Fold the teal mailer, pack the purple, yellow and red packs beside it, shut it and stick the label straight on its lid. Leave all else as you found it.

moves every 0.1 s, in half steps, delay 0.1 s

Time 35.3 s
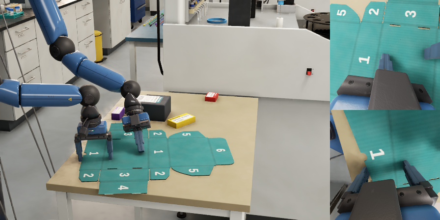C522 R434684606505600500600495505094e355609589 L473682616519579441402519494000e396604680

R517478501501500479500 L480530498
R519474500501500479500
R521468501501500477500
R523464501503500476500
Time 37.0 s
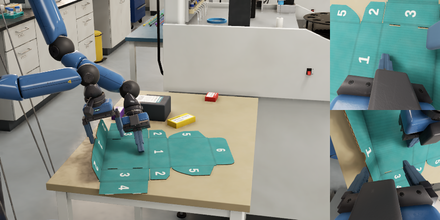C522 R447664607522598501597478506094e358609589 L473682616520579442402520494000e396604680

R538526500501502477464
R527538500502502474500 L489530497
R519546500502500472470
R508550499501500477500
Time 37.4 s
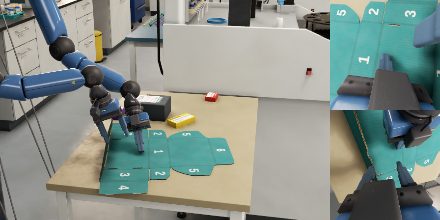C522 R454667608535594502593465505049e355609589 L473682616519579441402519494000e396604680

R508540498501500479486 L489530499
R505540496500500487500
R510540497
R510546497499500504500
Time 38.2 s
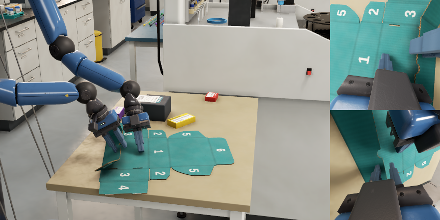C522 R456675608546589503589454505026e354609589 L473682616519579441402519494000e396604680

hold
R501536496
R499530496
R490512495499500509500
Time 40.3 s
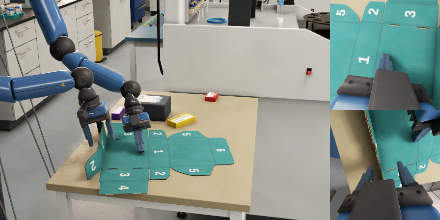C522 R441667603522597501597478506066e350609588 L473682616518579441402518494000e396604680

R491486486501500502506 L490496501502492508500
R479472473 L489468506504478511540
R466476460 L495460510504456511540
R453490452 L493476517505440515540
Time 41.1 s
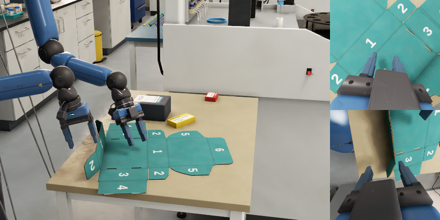C522 R425662586522598501597478505072e333608587 L470676622536587466428503431059e383608683

R461518456499500504500 L493506523504426520500
R469536468500500506500 L491504524504428518500
R482550483499500509500 L489504525504428518500
R492558494499500509500 L488508523505432515500
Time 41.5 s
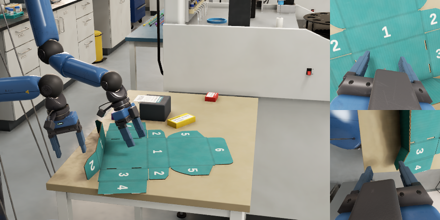C522 R419669579517599501598483506072e330608589 L468677627536593489475498403080e384607681

R497562499499500509500 L490520516504446511500
R501560497499500511500 L493532511503462510500
R512544492 L497536505500480506500
R522528484499502503500 L499534503
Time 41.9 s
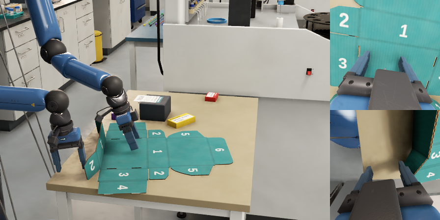C522 R420681578511599501599489506072e335609589 L467683630531595502505500400080e388606677

R541512476 L498520501
R556504471
R563500480
R559500494
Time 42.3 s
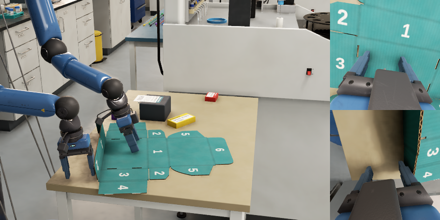C522 R430682573510599500599490505071e347609587 L467683630532595502506500400080e388605676

R555500508501500502500
R552502519
R546502533499500504500
R538502547498500507500
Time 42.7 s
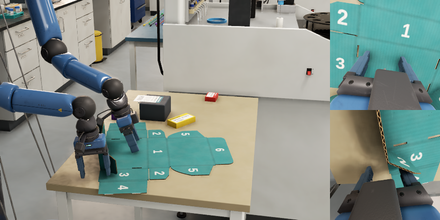C522 R441683578508600500600492505071e358609586 L467683630532595502506500400080e388606676

R524504553501500508500
R511502561501500508500
R499492580
R492482591501498502460
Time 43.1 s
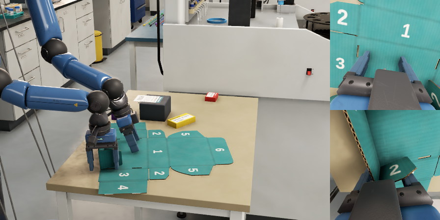C522 R443682592503600499600497505072e364608588 L467683630531595502506500400080e388606676

R492488559502498499460
R500496519502500499460
hold
R503502497501500502460
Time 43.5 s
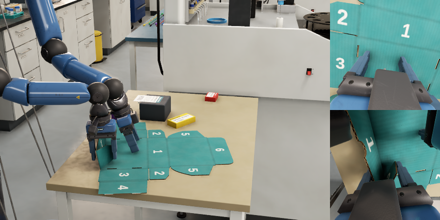C522 R442680600504600500600496505046e362608589 L467683630531595502506500400080e388606676

R501502497501500502460
R502500499500500500490
R502500499500500500490
R504502499500500500490
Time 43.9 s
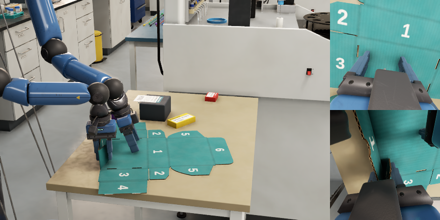C522 R442680600503600500600497506023e362608589 L467683630531595502506500400080e388606676

R504502499500500500477
hold
hold
hold
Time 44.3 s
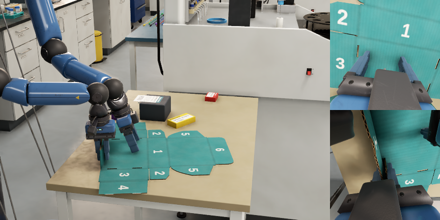C522 R441680600503600500600497505015e362608589 L467683630532595502506500400080e389606676

hold
R509500501499500498536
hold
hold
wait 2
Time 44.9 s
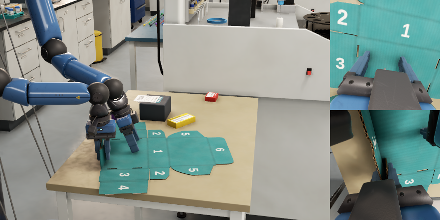C522 R442680600503600500600497505033e363608589 L467683630532595502506500400080e388606676

hold
hold
hold
R504494499501500497500
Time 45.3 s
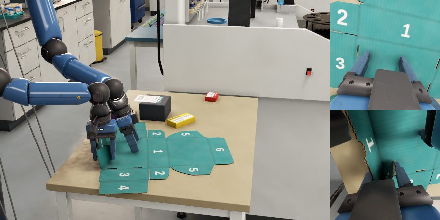C522 R442680600504600500600496505051e363608589 L467683630531595502506500400080e389606676

R508458499501500483500 L497518503
R511420496502502468540
R522412483505512471540
R535426464508524485540
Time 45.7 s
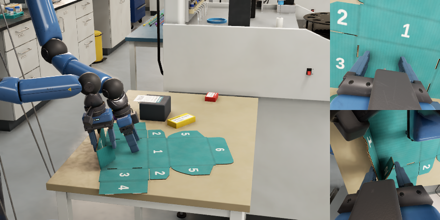C522 R445666598521598501598479501051e353609588 L467683630531595502506500400080e389606676

R554454445511538503540
R565482433516550518531
R570496437519560521500
R573502451521566514500
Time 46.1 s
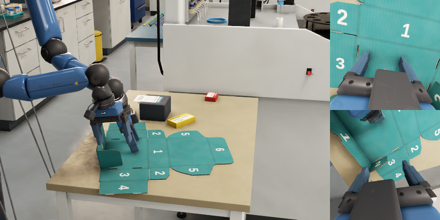C522 R457660586515599506593489464093e369606586 L467683630531595502506500400080e388606676

R572508470519570507500
R572514483516572499500
R573518491515572495500
R573520498517572493500
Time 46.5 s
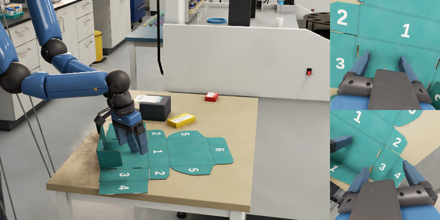C522 R473663581518598511560498420093e383601583 L467683630531595502506500400080e389606676

R573520498517570493500
R568524497515568493500
R558546498513556494500
R542562499509540495500
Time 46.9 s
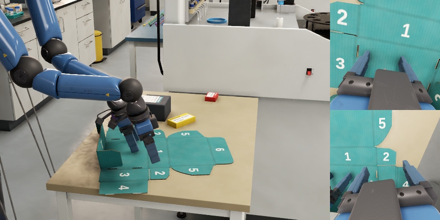C522 R487669580528595511515507401093e393596582 L467683630531595502506500400080e389606676

R521544500503522497500
R506516500
R501504502500500500500
hold
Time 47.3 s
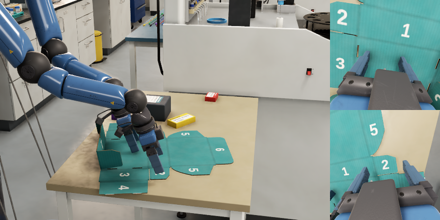C522 R490675580530595510505509400093e397594582 L467683630531595502506500400080e389606676

hold
R504502499
hold
R501514502
R500538506498498501500
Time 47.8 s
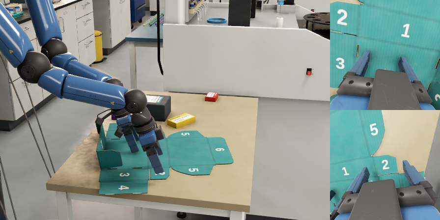C522 R490675580530595510505509400093e397594582 L467683630531595502506500400080e389606676

R499548509496496499500
R501538508
R502524508500500500500
R501510510
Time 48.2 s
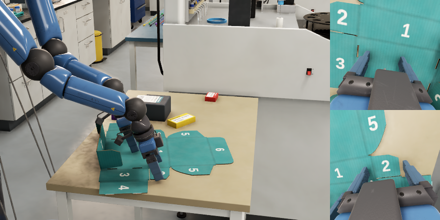C522 R490683582531595508507507400093e401591583 L467683630531595502506500400080e389605676

R500508515 L498518501
R499508517 L497518499
R500506515
R499502511 L497518497
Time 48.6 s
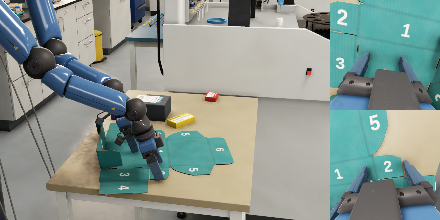C522 R489683583531595507506505400094e401591584 L467683630531595502506500400080e389605676

R499498511507500502500
R500492513511500501500 L498518494
R500486513513500502500
R499484511518500503500
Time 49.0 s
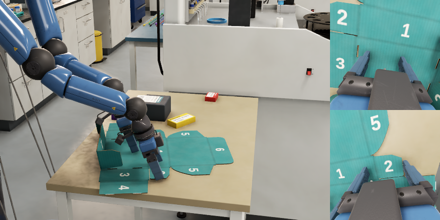C522 R490681584531595510506508401094e400592583 L467683630531595502506500400079e389605676

R498480513520500502500
R499474517520500502500
R499470521518500503500
R497468530
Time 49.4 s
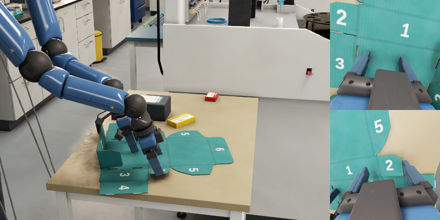C522 R490675584530593520506519402094e397594581 L467683629531595502506500400079e389605676

R496470539
R496474545
R496482547 L498518501
R496492547
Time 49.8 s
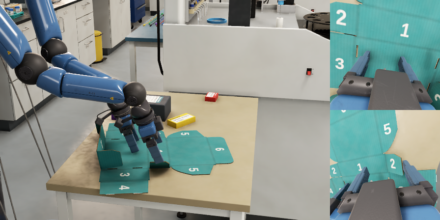C522 R489667590530593520506519402094e394596584 L467683629531595502506500400079e389605676

R496500547 L499518503
R496506547
R497514543511498501482
R500522538518500496500 L497518505
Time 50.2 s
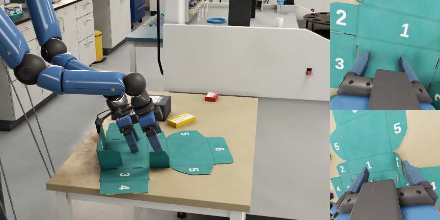C522 R489663599530593520506519402094e392597587 L467683629532595502506500400079e389605676

R505536530522500497464
R512546524525498500500
R513532515523500499460
R504536507517500501466
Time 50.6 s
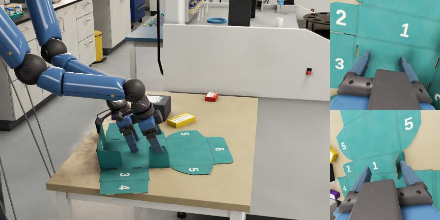C522 R490669604532589532506532406067e395596586 L467683629531595502506500400079e388606676

R501536504513500500472
R500534506509500501500
R501532510503500501500
R502532512496500499500
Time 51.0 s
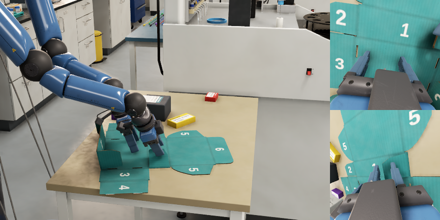C522 R490677606531586540506540408031e400592585 L467683629531595502506500400079e389606676

R501526510
R502514506498500501500
R502502499496500501500
R502484493494500500500
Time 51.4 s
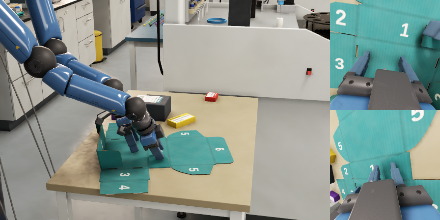C522 R490680607532587537506537407031e401592586 L467683629532595502506500400080e389605676

R503466482487498500500
R504454473481500500500
R504464465472500498500
R504488453468500498500
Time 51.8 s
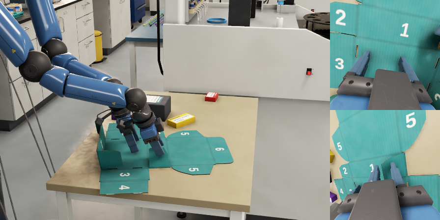C522 R490672602533591526506526404031e394596587 L467683629531595502506500400080e389606676

R505480456472500498500
R502442474481500500500
R483432474490500501540
R456458455496500506540
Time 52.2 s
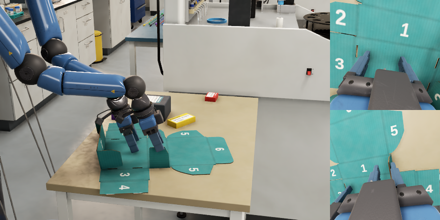C522 R490663594534594510507508401031e390599587 L467683629531595502506500400080e389605676

R438484438499500509540
R434496431499500509540
R431502430499500509540
R433506429497500509533
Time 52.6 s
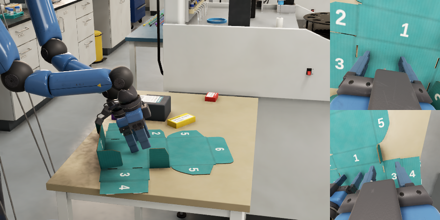C522 R476658581529595508506506400068e378604583 L467683629531595502506500400080e389606676

R442520430497498509500
R456542430498498513500
R475564437499500515500
R495576445499500515500
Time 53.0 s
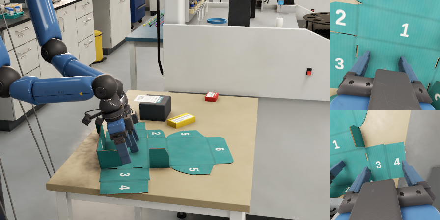C522 R464665565521598507507505400094e375604580 L467683629531595502506500400080e389606676

R502564461498500513500
R503530482
R501508497501500502500
hold
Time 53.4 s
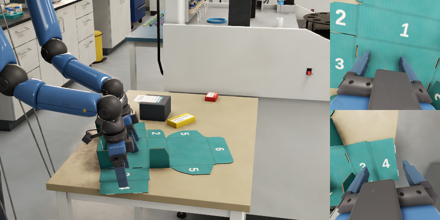C522 R463675559514599506507505400094e380602577 L467683629531595502506500400080e389606676

hold
R504526505499500504500
R505552509498498507500
R503548510
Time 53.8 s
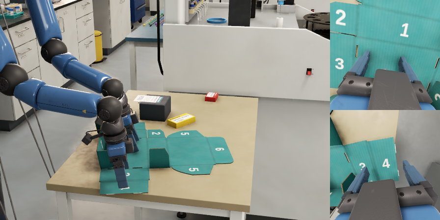C522 R463679559511599506507506400094e383601577 L467683629531595502506500400080e389606676

R502530508
R501516508501500502500
R500506513 L499518504
R500502513 L499518503
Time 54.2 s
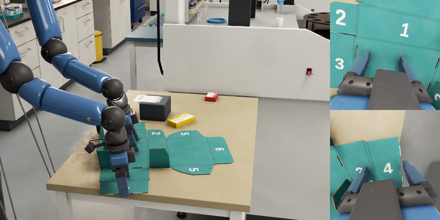C522 R463684561510599506507506400094e385600577 L467683629531595502506500400080e389605676

R501502510
R503500510500500500500 L498518501
R501496510 L500518500
R501492510506500500500 L499518498
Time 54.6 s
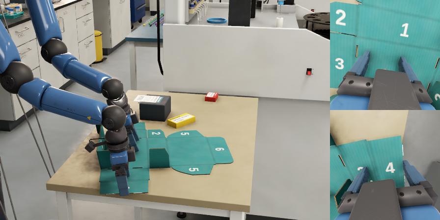C522 R463684562510599505507504400094e384601578 L467683629531595502506500400080e389605676

R501488510515500500500
R502484512519500500500
R502480512521500500500
R500474515522500497500
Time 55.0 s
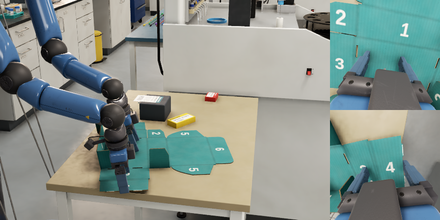C522 R463680562510599513507512401094e384601576 L467683629531595502506500400080e389605676

R501468516523500495500
R501468523517500493500
R501470529508502493500
R499472536506502492500
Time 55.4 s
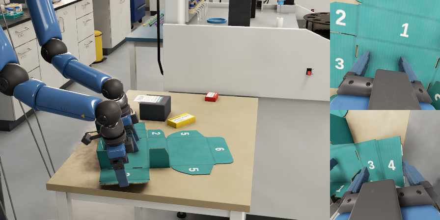C522 R463673564515596523507522403094e379603576 L467683629531595502506500400080e389605676

R498476540506502492500
R498480540504502492500 L498518501
R501484542504500494500 L499518503
R500490540503500497500
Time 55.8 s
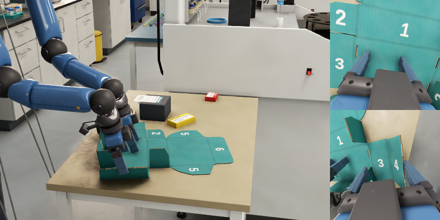C522 R462667573521595524507523403094e373605580 L467683629531595502506500400080e389605676

R500496540 L499518504
R500502538
R500502532 L499518504
R502488508496500499500
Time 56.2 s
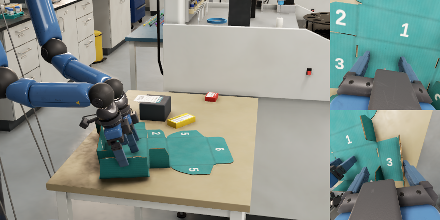C522 R462666580522594524507523403094e371606582 L467683629531595502506500400080e389605676

R503472482491500497500
R505462469489502497500
R507464468489502497500
R507478481491500499500
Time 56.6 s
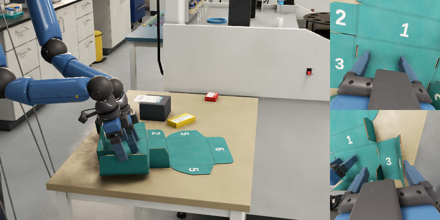C522 R462659577524595517507516402094e370606582 L467683629531595502506500400080e389605676

hold
R502500499
R502502499
hold
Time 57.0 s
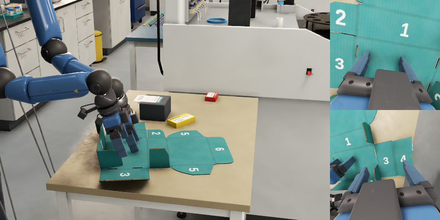C522 R462657575525596515507513401094e370606582 L467683629531595502506500400080e389605676

hold
hold
R503502501
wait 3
R507502521497500499486 L497486505507524502500
R510504543495500497500 L497454505514548504500
R509502554495500497500 L502430499514556504500
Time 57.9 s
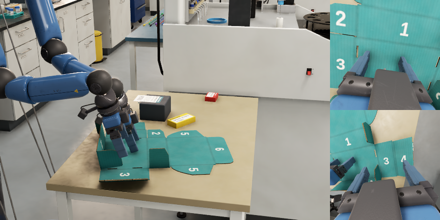C522 R463658578526596514507512401094e369607584 L466681630530595502493504400080e387606678

R506502553495500497500 L498426501514556504492
R506502551495500497500 L489430504514556504500
R506502551495500497500 L474440510514556504500
R508502550495500497500 L439466526514554504500
